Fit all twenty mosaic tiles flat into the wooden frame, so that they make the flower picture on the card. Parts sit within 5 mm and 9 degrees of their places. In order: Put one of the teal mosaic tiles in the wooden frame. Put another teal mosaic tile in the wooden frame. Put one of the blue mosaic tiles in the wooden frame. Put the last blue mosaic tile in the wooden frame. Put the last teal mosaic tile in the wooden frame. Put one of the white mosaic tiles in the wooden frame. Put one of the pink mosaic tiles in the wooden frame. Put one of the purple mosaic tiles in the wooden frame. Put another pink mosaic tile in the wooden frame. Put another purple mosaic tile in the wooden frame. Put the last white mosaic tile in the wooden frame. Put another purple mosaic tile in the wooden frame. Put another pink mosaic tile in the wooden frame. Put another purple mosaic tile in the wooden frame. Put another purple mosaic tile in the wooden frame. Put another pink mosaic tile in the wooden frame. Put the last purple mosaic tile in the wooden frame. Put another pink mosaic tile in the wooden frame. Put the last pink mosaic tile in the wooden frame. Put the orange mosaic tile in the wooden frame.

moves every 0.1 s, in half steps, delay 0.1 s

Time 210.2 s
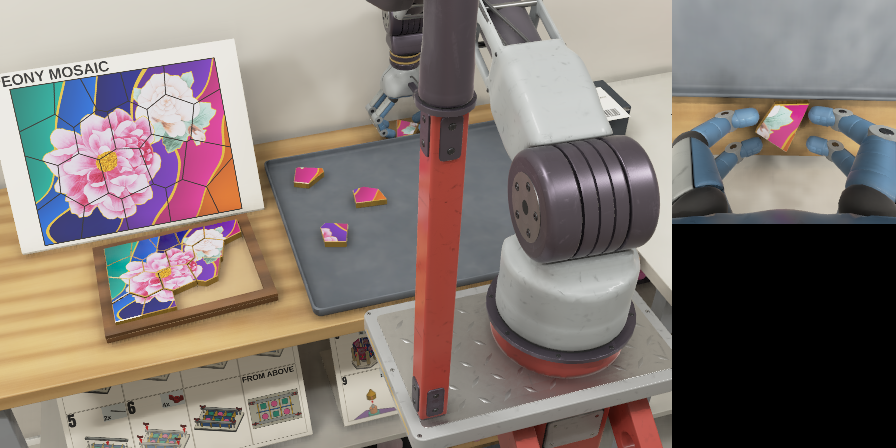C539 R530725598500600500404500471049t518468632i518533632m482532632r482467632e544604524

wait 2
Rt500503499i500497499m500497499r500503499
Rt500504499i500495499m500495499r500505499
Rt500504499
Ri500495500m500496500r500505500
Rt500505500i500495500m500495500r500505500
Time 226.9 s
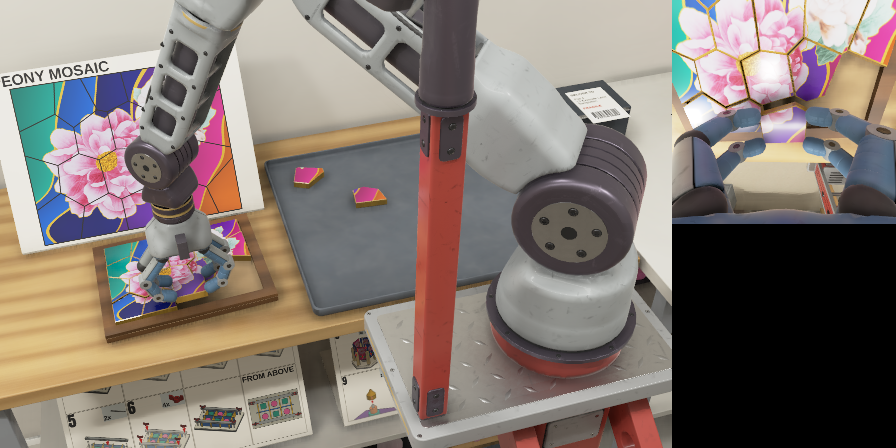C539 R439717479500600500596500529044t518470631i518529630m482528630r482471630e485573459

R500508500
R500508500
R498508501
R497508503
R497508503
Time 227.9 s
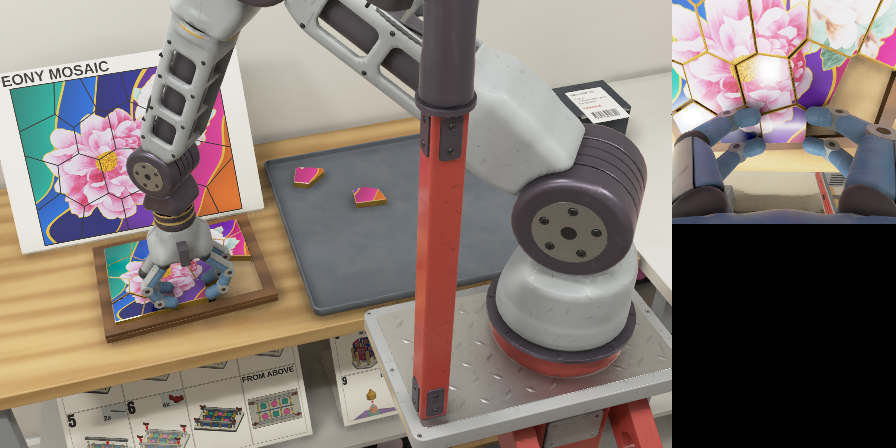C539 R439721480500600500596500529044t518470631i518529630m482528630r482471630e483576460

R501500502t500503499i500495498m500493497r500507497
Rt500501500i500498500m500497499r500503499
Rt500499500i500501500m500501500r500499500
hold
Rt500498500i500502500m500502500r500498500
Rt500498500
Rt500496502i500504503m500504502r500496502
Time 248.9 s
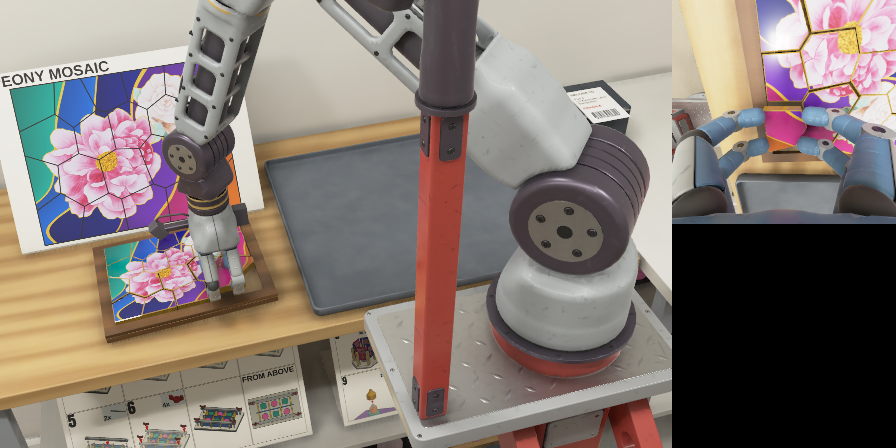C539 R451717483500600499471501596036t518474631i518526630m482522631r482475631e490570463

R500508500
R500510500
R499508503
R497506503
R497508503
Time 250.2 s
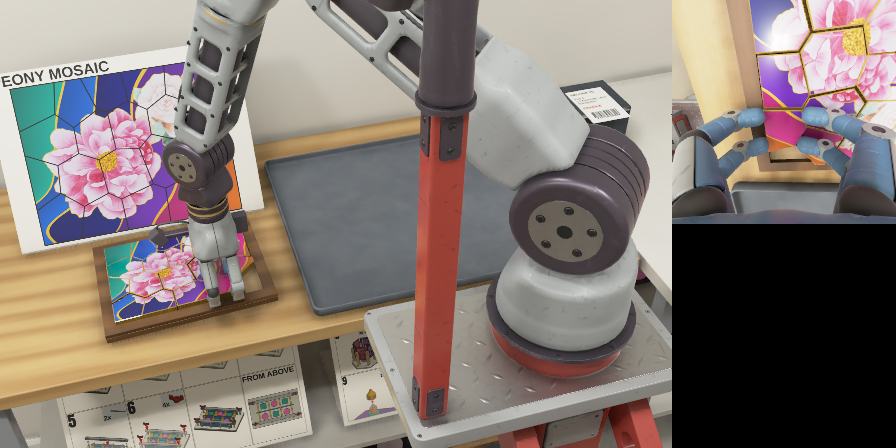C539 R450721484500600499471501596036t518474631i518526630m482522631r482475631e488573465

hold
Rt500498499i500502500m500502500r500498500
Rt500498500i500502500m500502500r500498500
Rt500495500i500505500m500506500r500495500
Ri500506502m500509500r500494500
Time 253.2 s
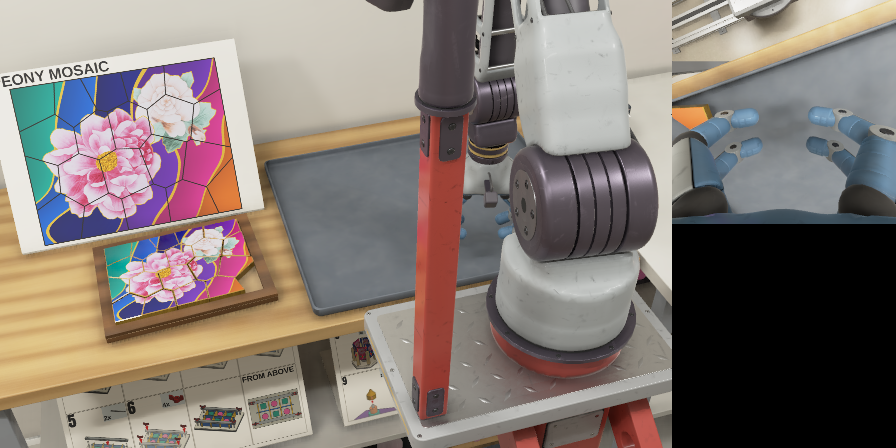C539 R557714504500600500400500500048t518468631i518532631m482532631r482468631e555556494

R628508519500456500500
R606508518499464498500
R576508515499476498500
R544506511499486498500
R521504508500494500500
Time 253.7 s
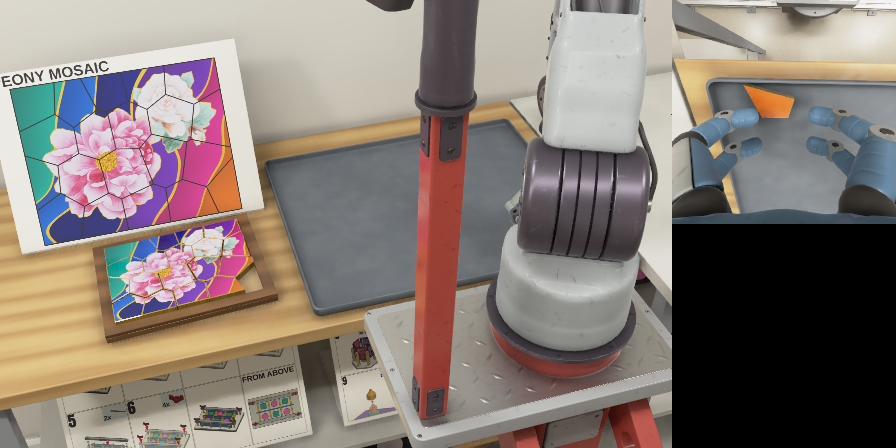C539 R583717507500600500405500470048t518468631i518532631m482532631r482468631e580560497

R507502506500498500500
hold
hold
hold
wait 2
R496506502
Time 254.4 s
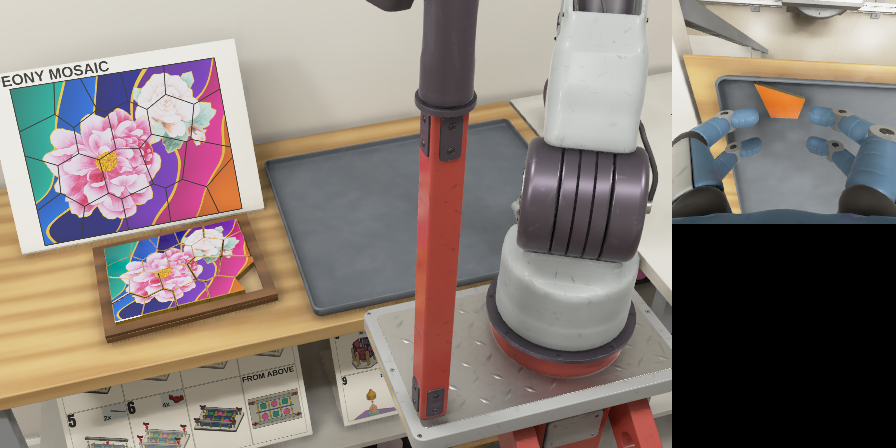C539 R585718508500600500405500468048t518468631i518532631m482532631r482468631e582560497

R494514502
R497520503
R501522502
R500522500
R499518498
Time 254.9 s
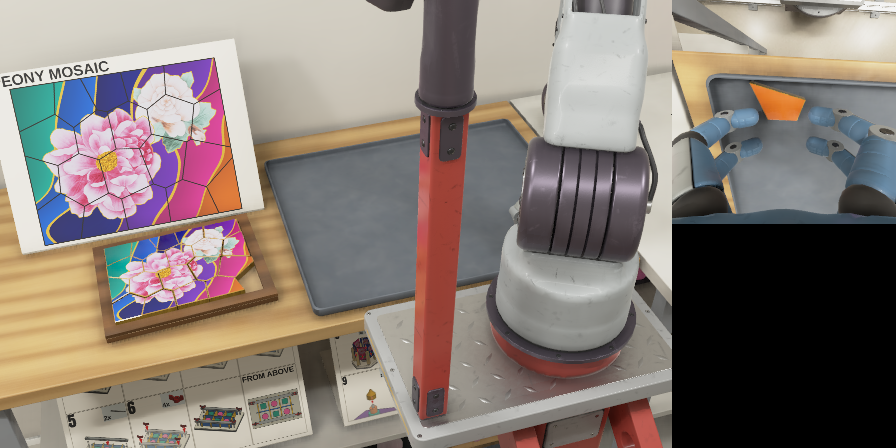C539 R584721508499600500405499468048t518468631i518532631m482532631r482468631e583564500

R499512498
hold
hold
hold
R500500500500500500500t500502500i500498500m500498500r500502500
Rt500505500i500495500m500495500r500505500
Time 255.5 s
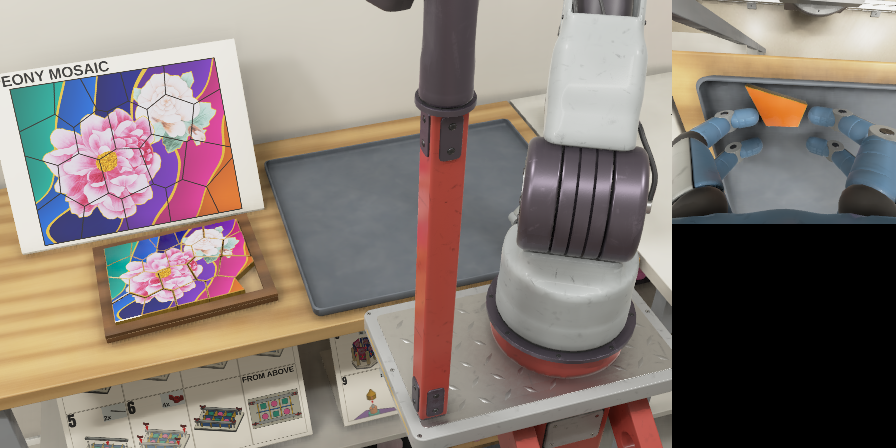C539 R584724508499600500405499468048t518468631i518532631m482532631r482468631e584566502

hold
Ri500495500m500495500r500504500
Rt500501500i500499500m500495500r500505500
Rm500495500r500506500
Rm500495500
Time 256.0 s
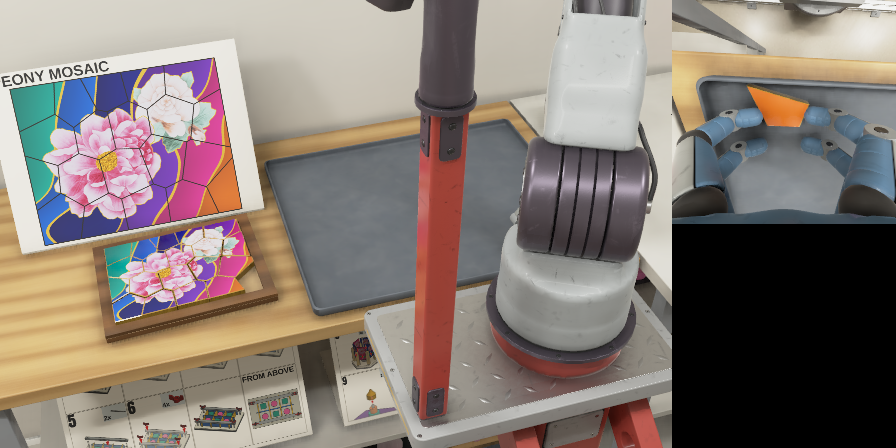C539 R584724508499600500405499468041t518472631i518528631m482525631r482474631e584566502

Rm500495500r500506500
Rm500495500r500506500
Rm500495500r500506500
Rm500495500r500506500
Rm500495500r500506500
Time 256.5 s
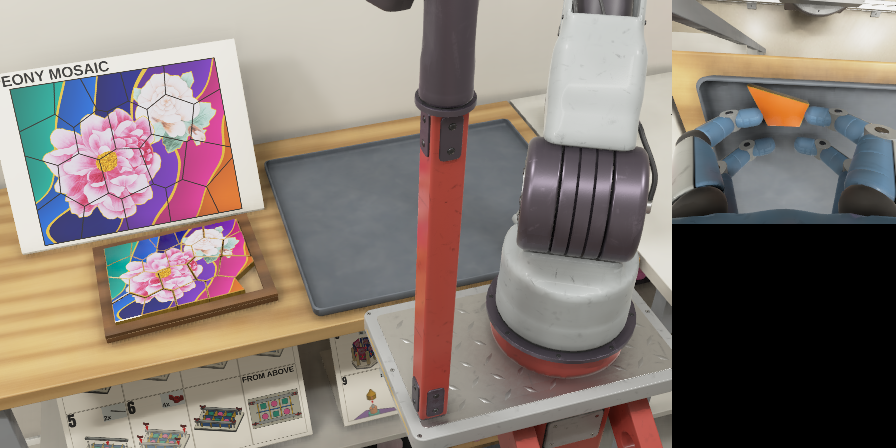C539 R584724508499600500405499468041t518472631i518529631m482518631r482483631e584566502

Rm500495500r500506500
Rm500495500r500506500
Rm500495500r500506500
Rm500495500r500506500
Rm500495500r500506500
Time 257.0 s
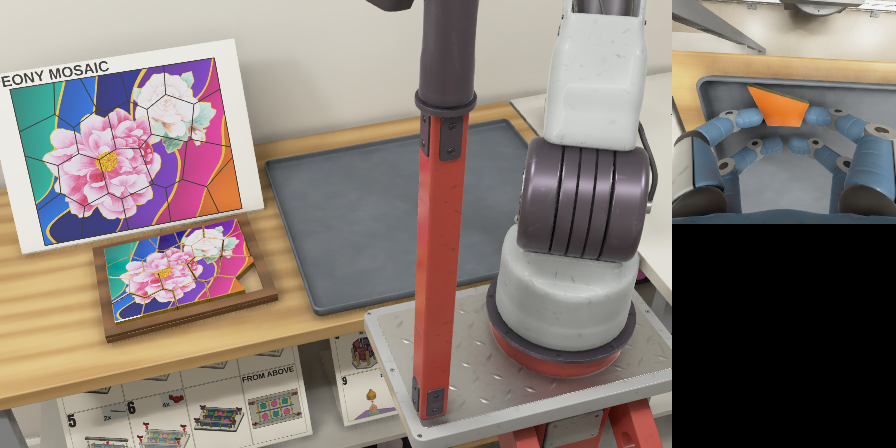C539 R584724508499600500405499468041t518472631i518529631m482511631r482491631e584566502

Rt500495502m500495500
Ri500498499m500499499r500501499
Rt500498501i500495498m500497497r500504497
Rt500502499i500494498m500496497r500505496
Rt500504498i500494498m500495497r500506496
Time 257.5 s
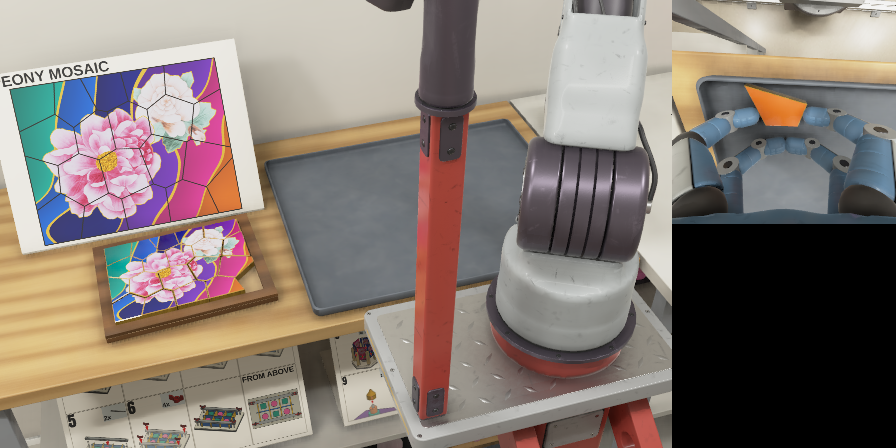C539 R584724508499600500405499468042t518468632i518526630m482508630r482495631e584566502

Rt500503499i500497499m500496498r500505497
Rt500502500r500504498
Rt500501500
hold
Rt500502499
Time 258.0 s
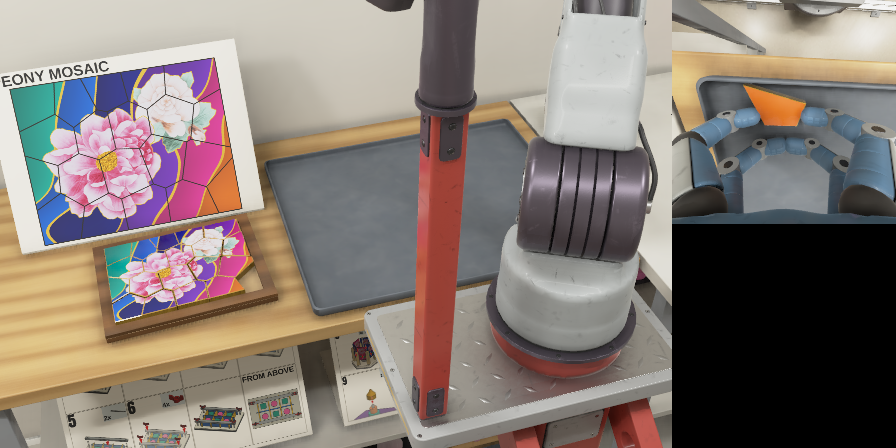C539 R584724508499600500405499468040t518469632i518525630m482507630r482495630e584566502

hold
Ri500497499r500505497
Rm500495498
hold
Ri500496499
Rt500503499
Rm500495497
Rr500506497
R498500501
R494500502i500495498r500506496
R488500503501500497500m500494497
R481500506
R475500507
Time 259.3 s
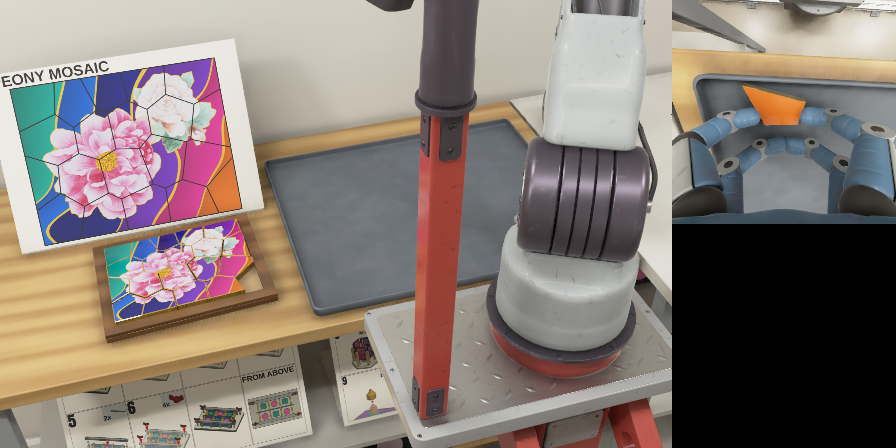C539 R583724508499600500405499468039t518469632i518524629m482507630r482496630e582566502

R472500510t500504499r500507496
R472500510
R474500509
R479500507
R486500504i500496499
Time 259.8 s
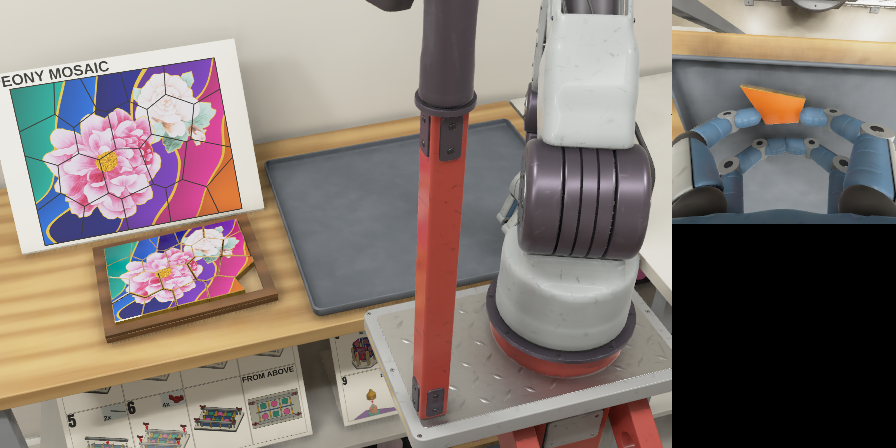C539 R577724511500600500405500468036t518470632i518523629m482507630r482496630e576566504

R493500503t500502499m500493496
Rr500508495
Ri500497499
hold
hold
Ri500498499m500495497r500505497
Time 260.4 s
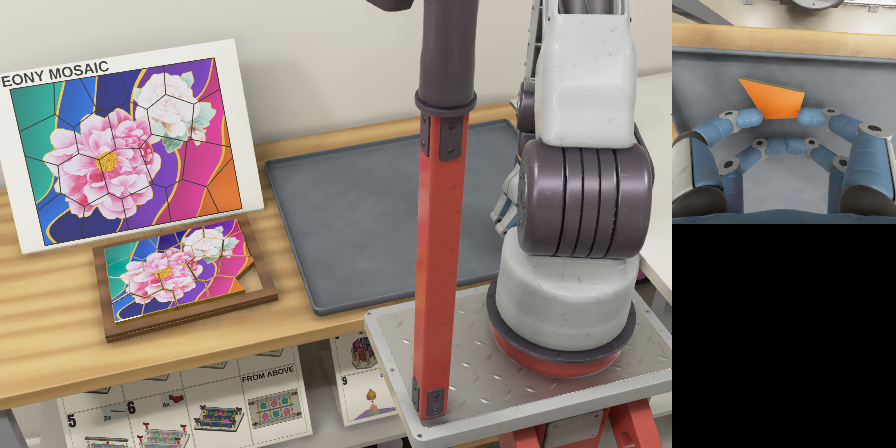C539 R575724511500600500405500468034t518472631i518521629m482507630r482495630e574566504

Rt500501500i500499500m500499500r500501500
R500498500t500500501i500501500m500501500r500499500
hold
Rt500499502i500502500m500501500
Rt500499503m500501500r500499500
Rt500496507i500504500m500504500r500496500
Rt500493510i500507501m500510500r500490500
Rt500492508i500507501m500513500r500488500
Rt500493504m500514500r500486500
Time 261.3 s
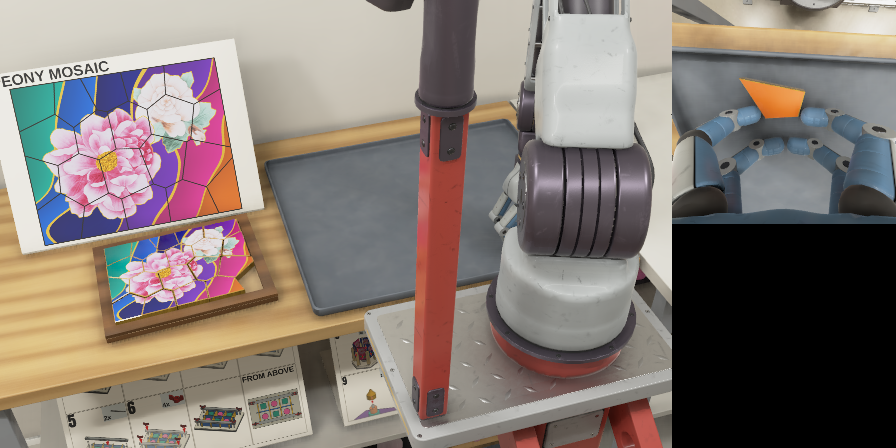C539 R575723511500600500405500468042t518468638i518526629m482512630r482491631e574566504

Rt500491502i500503501m500513500r500487500
Rt500490502i500502501m500511500r500487500
Rt500492500r500490500
Rt500492500
Rt500493499
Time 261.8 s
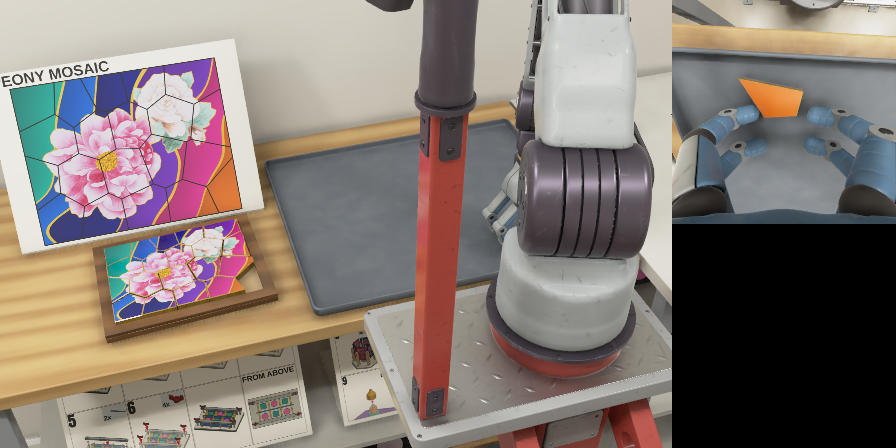C539 R574723511500600500405500468050t518466640i518531630m482530630r482471631e573565503

R501500502t500491500
R501496502t500493500
R501494502t500493501
R500492500t500501502
R500490500t500502503
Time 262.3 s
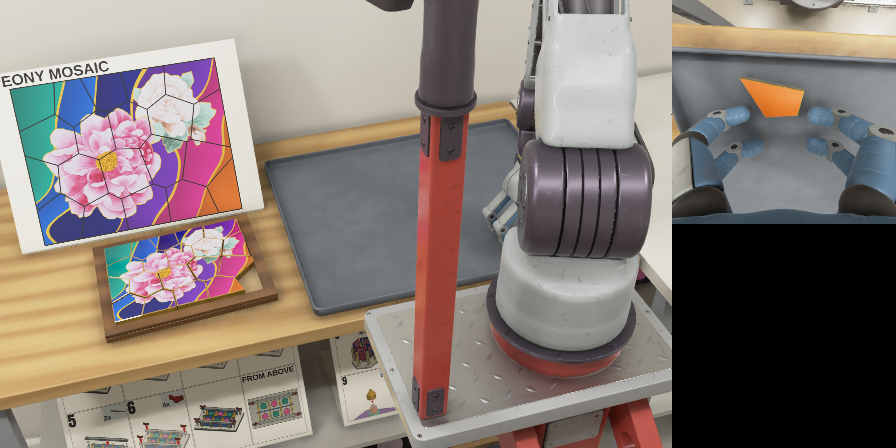C539 R575723511500600500405500468060t518455639i518531631m482532630r482469631e574565503

R500486500500502500500t500505501
R502484499500508500500t500505499
R501484497500518500500t500503497
R502486495500536500500t500504496
R504488494500554500500t500503496
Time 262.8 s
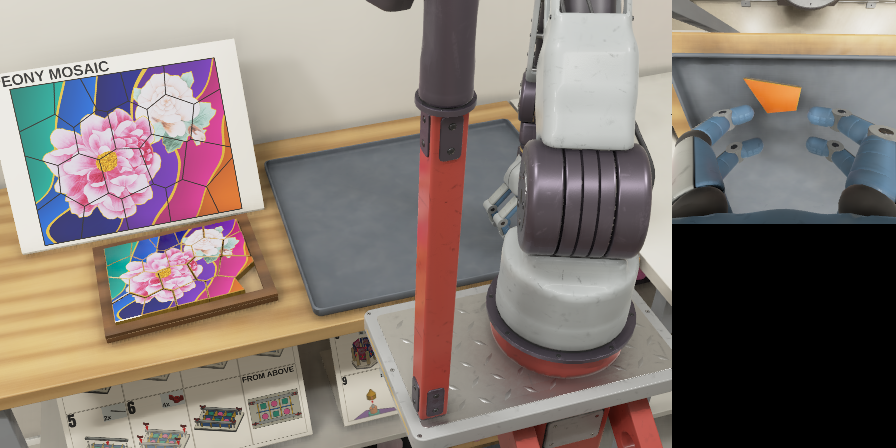C539 R575719511500600500403500474054t518461640i518531631m482532630r482469631e574562500

R506492493500570500500t500503496
R507496491500578500500t500503496
R506500489498582501500t500503496
R506500489498584501500
R507500491500584500500t500502497
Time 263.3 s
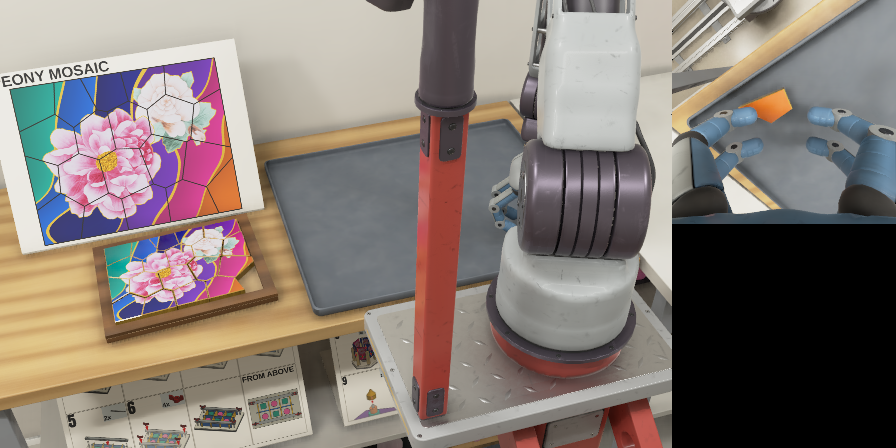C539 R576717509500600500406500534049t518466633i518531631m482532630r482469631e575560498

R509500490500584500500
R509500490500582500500t500501499
R506502489500580500500
R504500489500580500500
R506502489503576501500
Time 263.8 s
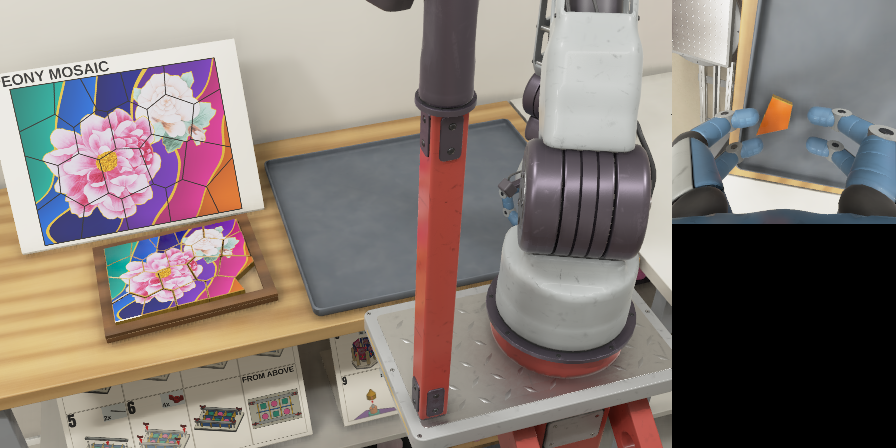C539 R578717506501600499454501589047t518468631i518531631m482532630r482469631e576560498

R505500491503564501500e509502501
R504502494503550501500e508500503
R502500495503538501500
R498514510501530502500
hold
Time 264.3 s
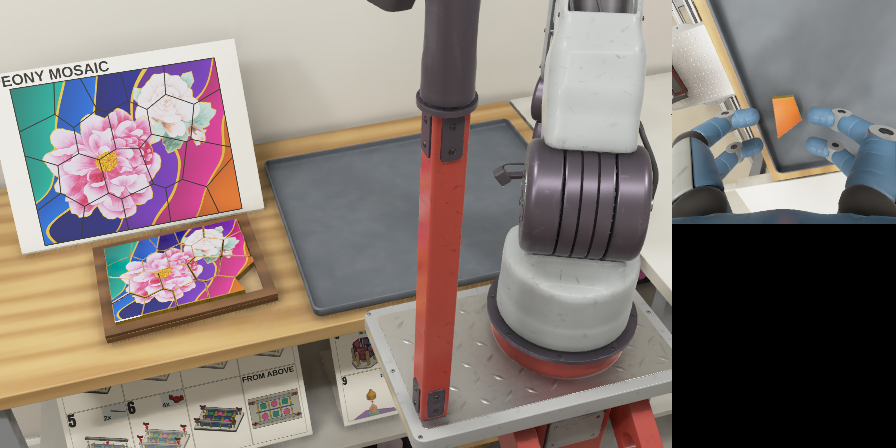C539 R579717504501600500501500600047t518468631i518531631m482532630r482469631e578560497

hold
R500502500
R499510498t500503500i500496500m500496500r500504500
R497520499500498500500t500504500i500495500m500495500r500505500
R498524501i500495500r500505500
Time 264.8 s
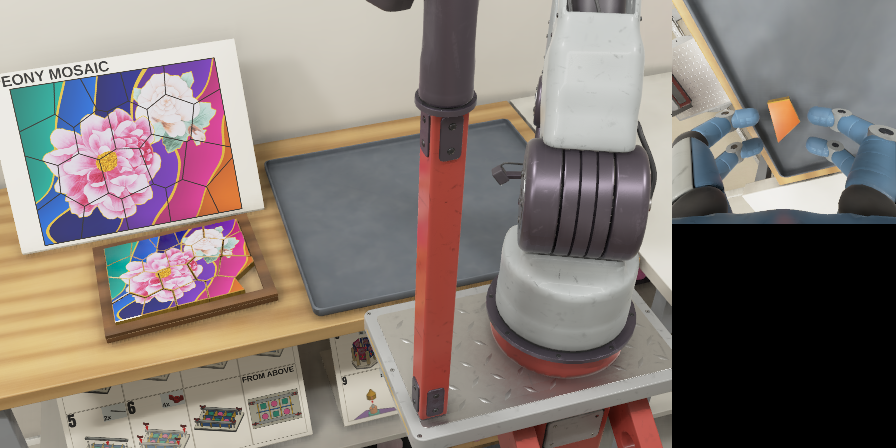C539 R579718504500600500507500600046t518469631i518531631m482531630r482469631e578560498

R500522500t500504500i500495500m500495500r500505500
R500518500t500502499i500498499m500499499r500502499
R500512500t500504498i500495498m500496498r500505498
Rt500501500i500499500m500498500r500501500
Rt500499500i500499500m500499500r500501500
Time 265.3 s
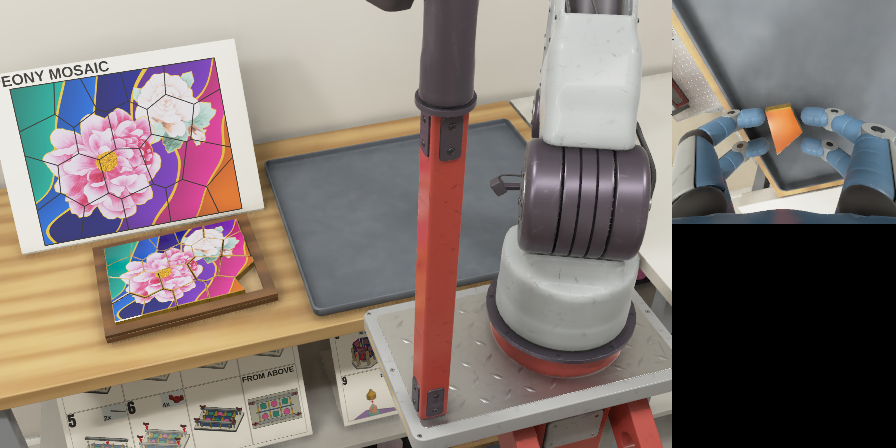C539 R579723504500600500506500600034t518474630i518524630m482525629r482476630e578565503

Rt500501500i500496500m500496500r500504500
Rt500504499i500492498m500493498r500507498
Ri500494498m500494498r500506498
Rt500505499i500493498m500493498r500507498
Rt500499501i500501502m500502502r500498502
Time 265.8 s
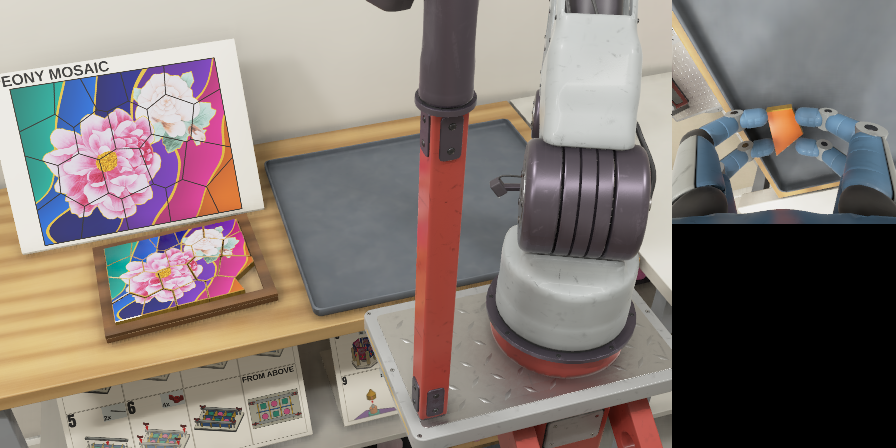C539 R579723504500600500506500600026t518477629i518519629m482519628r482481629e579565503

Rt500501500i500498500m500499501r500502500
Rt500503499i500494498m500496499r500505498
Rt500506498i500491497m500492497r500509497
Rr500508497
hold
Ri500491496
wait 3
R500496500
R500492500
R500484500
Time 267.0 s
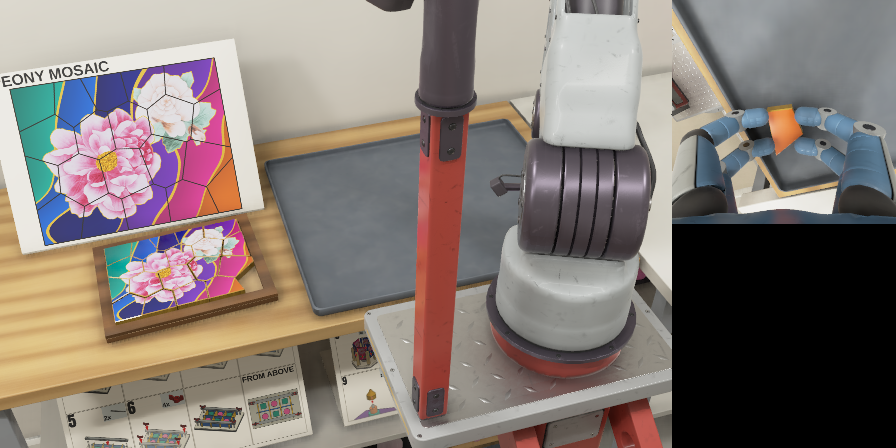C539 R579723504500600500506500600025t518478630i518519630m482519630r482482630e579565502

R498478501500498500500
R489474505500494500500
R477474508500490500500
R459476516500482500500
R441480519500474500500
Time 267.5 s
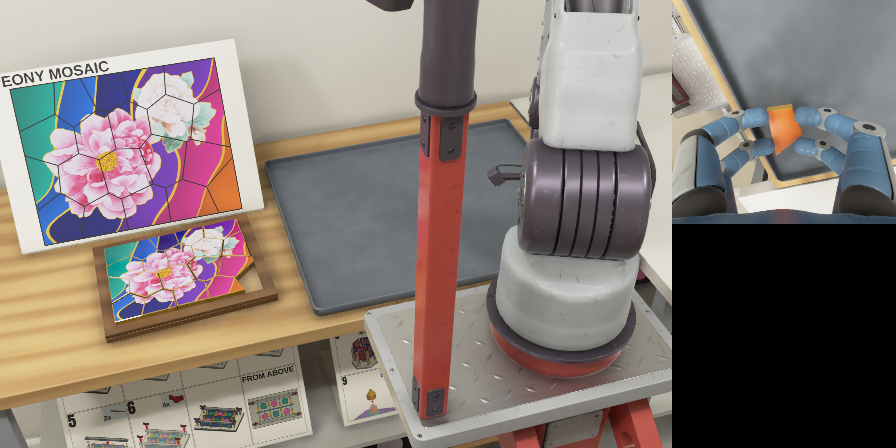C539 R577718505500600500502500600025t518478630i518519630m482519630r482482630e576560498

R426488525500468500500
R419492524498466501500t500504498i500494497m500495498r500505498
R414496524500464500500
R413498520500462500500
R413500516500464500500
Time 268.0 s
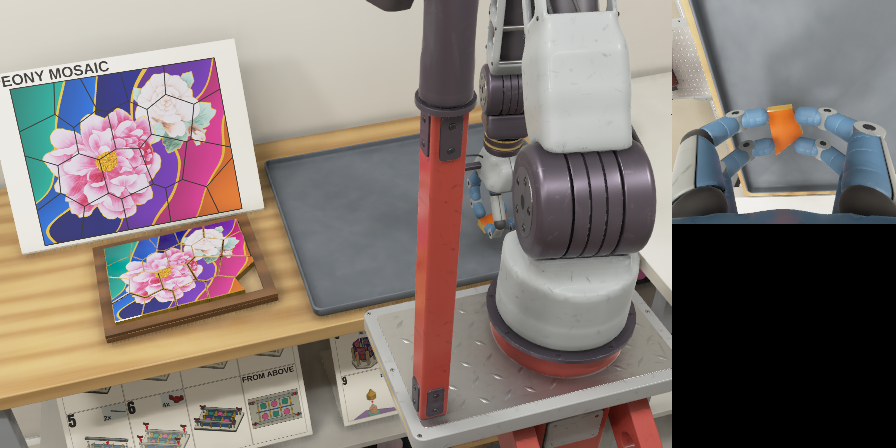C539 R558714511500600500475500597025t518478630i518519630m482519630r482482630e559558496

R413500516500464500500
R413500511500464500500
R412500508501462502500
R412500503501464502500
R411500501500464500500
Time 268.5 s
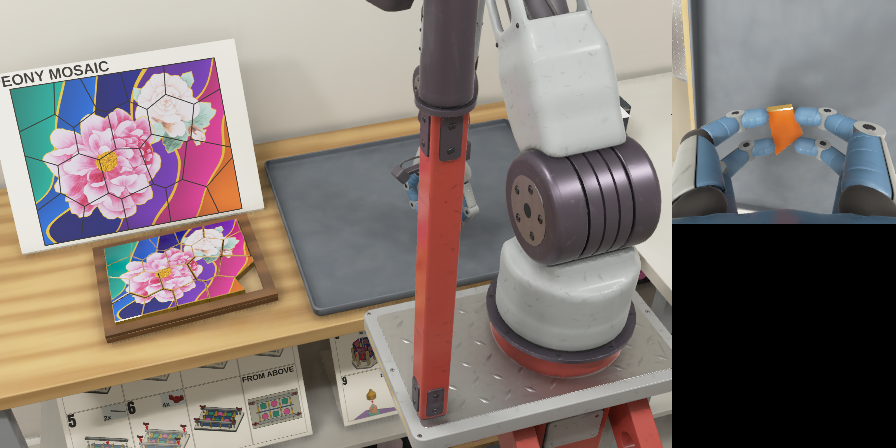C539 R536715514500600500444500583025t518478630i518519630m482519630r482482630e542559494

R411500497500464500500
R412500492499464503500
R414500487499464503500
R413500485500462500500
R413498481500462500500
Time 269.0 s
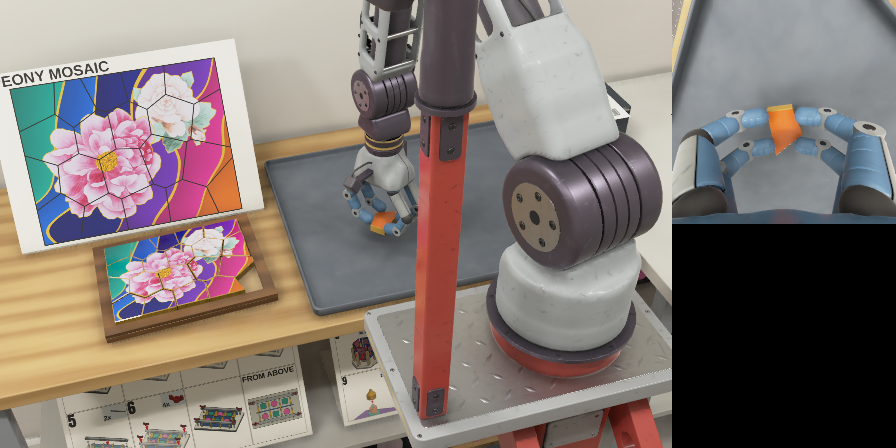C539 R513715513500600500421500561025t518478630i518519630m482519630r482482630e527561490

R414500478500464500500
R416500473501464502500
R417500470501464502500
R421500464498464501500
R421502462498462501500
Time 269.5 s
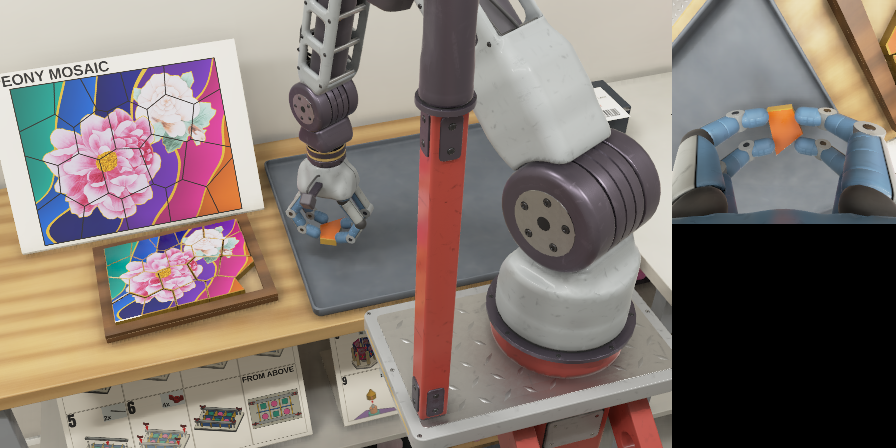C539 R491715507500600500405500532025t518478630i518519630m482519630r482482630e513562482

R423504457500462500500
R425504456500464500500
R427504453500464500500
R432506453499466503500
R442506457499472503500
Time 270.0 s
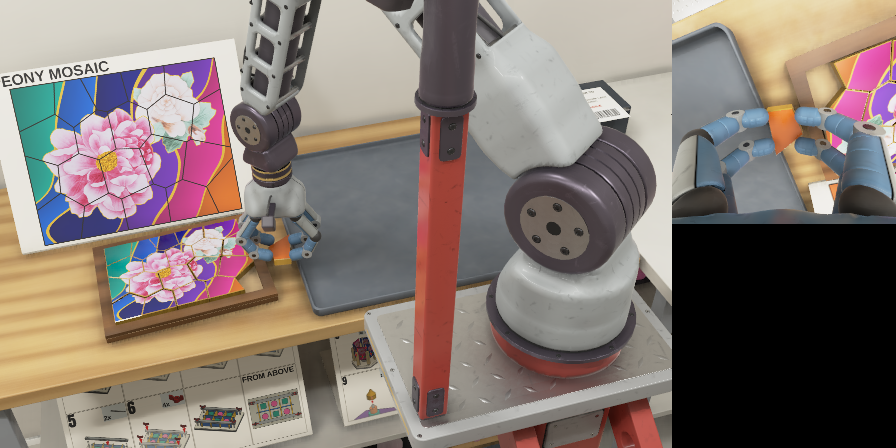C539 R472715496501600500400501500025t518478630i518519630m482519630r482482630e501565473

R458506468500478500500
R473504479500486500500
R484502489498492501500
hold
hold
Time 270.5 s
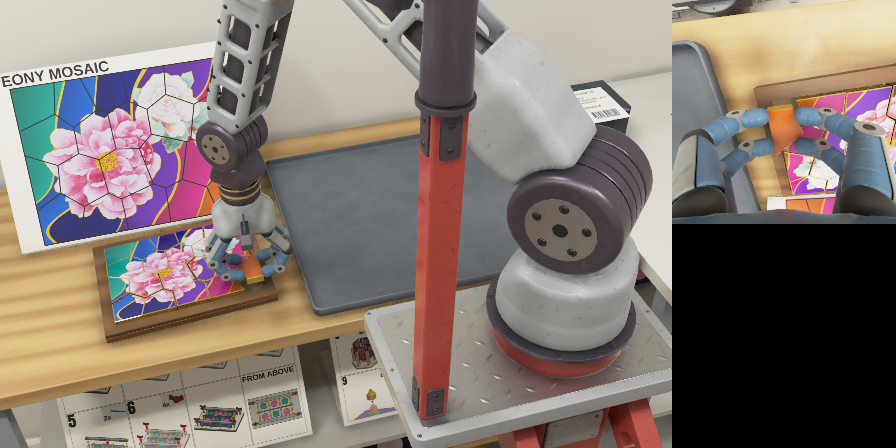C539 R462717488500600500402500482025t518478630i518519630m482519630r482482630e495567468

hold
hold
R500502500
R499504498
R499508498
R500510500
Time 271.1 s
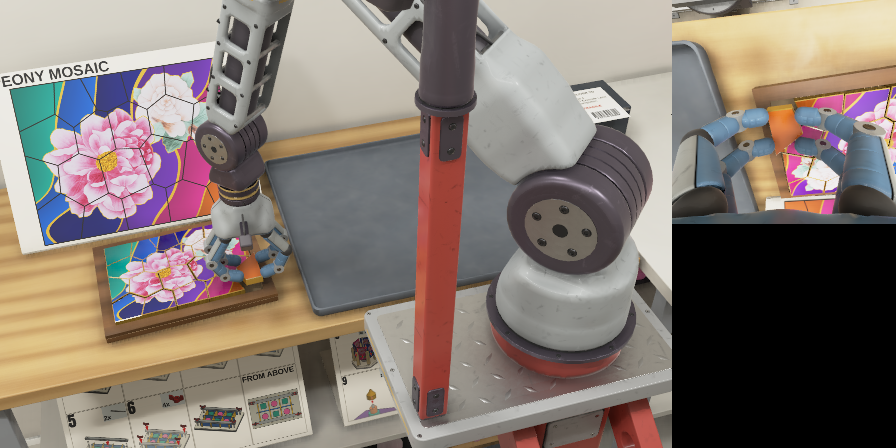C539 R461717488500600499402500482025t518478630i518519630m482519630r482482630e495568468

R500510500
R500508500
R498508501
R496506502
R496506500
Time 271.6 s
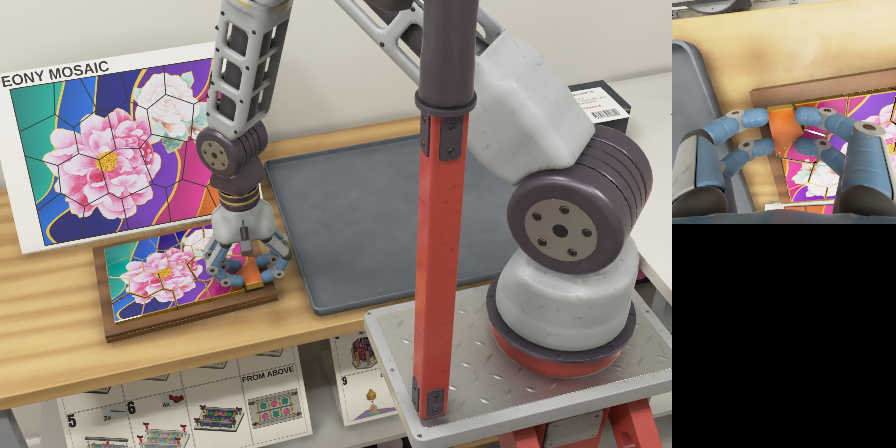C539 R461719488500600499402500482025t518478630i518519630m482519630r482482630e493569469

R497508499
hold
hold
hold
Rt500502499i500497499m500497499r500503499
